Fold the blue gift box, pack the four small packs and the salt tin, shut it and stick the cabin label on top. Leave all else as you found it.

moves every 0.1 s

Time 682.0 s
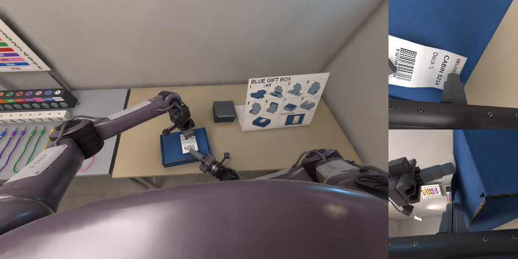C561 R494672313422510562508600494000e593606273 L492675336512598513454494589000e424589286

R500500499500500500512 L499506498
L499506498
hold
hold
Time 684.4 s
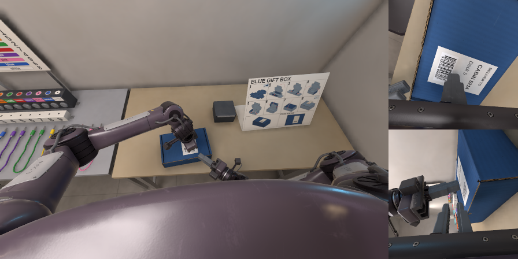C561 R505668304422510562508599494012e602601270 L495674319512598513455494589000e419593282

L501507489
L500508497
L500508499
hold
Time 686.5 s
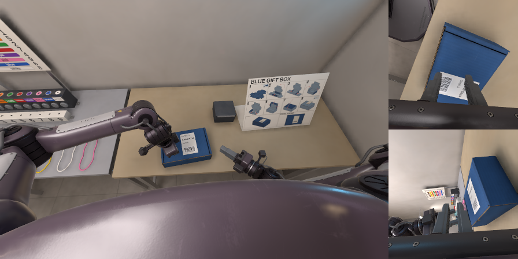C561 R531655309422511562509599493012e617582267 L473660310512598515454492589048e399582276

R527484505 L452485480501500500500e459482468
R515491503 L460487483e466484469
L470490487501500500500
L483495493
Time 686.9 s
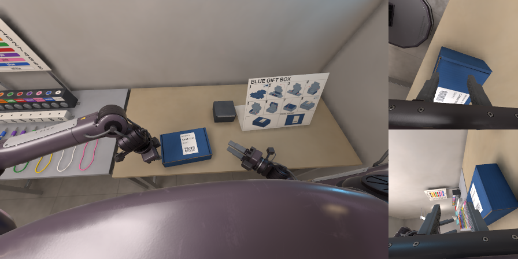C561 R537652311422510562508599494045e621576265 L459655304512598517454490588050e384575263

hold
hold
hold
L499499499
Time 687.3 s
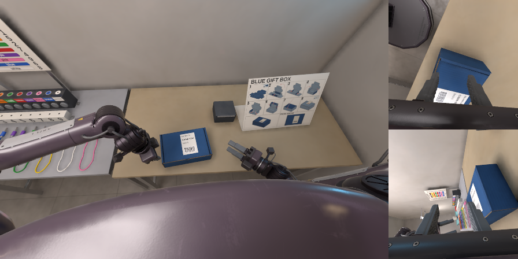C561 R537652311422510562508599494050e621576265 L458655303512598517454490588050e382574262

hold
hold
hold
R500499499
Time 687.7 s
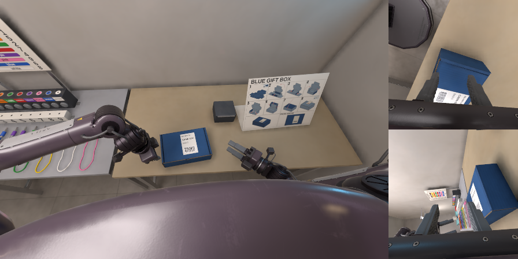C561 R537652311422510562508599494050e621576265 L457655303512598517454490588050e383574262

hold
hold
hold
hold
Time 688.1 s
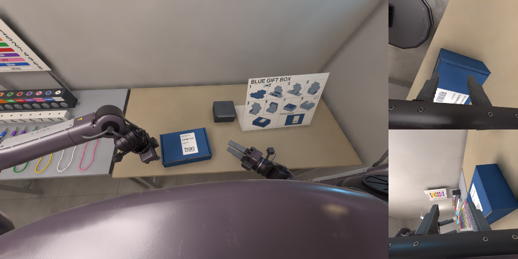C561 R537652311422510562508599494050e621576265 L457655303512598517454490588050e382574262

hold
hold
hold
hold
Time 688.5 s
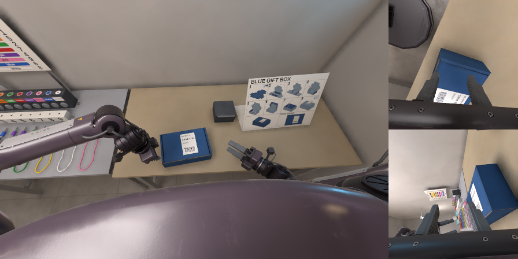C561 R537652311422510562508599494050e621576265 L457655303512598517454490588050e382574262

done
